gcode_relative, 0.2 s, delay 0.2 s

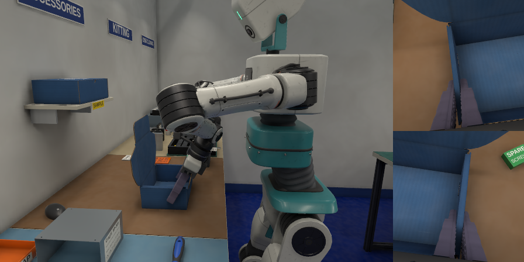R 392 -107 29, 48 0 -88, 1 -100 0, 9. L 387 118 40, 48 1 -88, 1 -100 0, 8. Base. Camera 244 946 449, 8 -97 -21, -100 -8 1

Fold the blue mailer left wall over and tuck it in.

T1 G91 G1 X0.7 Y0.0 Z36.6 A-0.3 B10.2 C0.1 S19.9
T2 G91 G1 X0.0 Y0.0 Z0.0 A0.0 B0.0 C0.0 S0.0
